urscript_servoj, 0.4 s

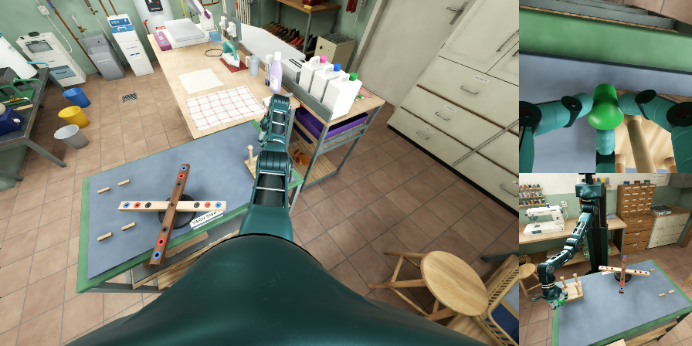R joints 10 61 42 13 -70 167, 693 -75 69, -11 8 -99, -99 -8 11, 27, tips 0 -22 152, 19 11 152, -20 11 152. Torso joints 637. Base. Camera 102 -4 671, 57 -3 -82, -5 -100 0
servoj([0.1730, 1.0572, 0.7275, 0.2203, -1.2282, 2.9141])
rq_move(208)
set_thumb([0.000, -0.022, 0.152])
set_index([0.019, 0.011, 0.152])
set_middle([-0.020, 0.011, 0.152])
set_torso([0.637])
set_base([0.000, 0.000, 0.0000])

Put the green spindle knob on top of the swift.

servoj([0.1714, 1.0596, 0.7112, 0.2206, -1.2135, 2.9126])
rq_move(234)
set_thumb([0.000, -0.013, 0.148])
set_index([0.008, 0.004, 0.146])
set_middle([-0.008, 0.004, 0.146])
set_torso([0.677])
set_base([0.000, 0.000, -0.0002])
